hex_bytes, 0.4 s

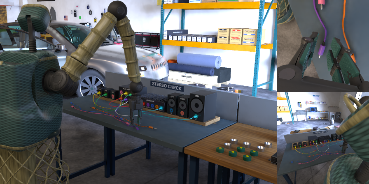R -10 664 2063, -1 100 0, 96 1 28, 30. Camera 711, 0 22 98, 100 -1 0

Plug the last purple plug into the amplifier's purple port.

8068118738018017E4D49
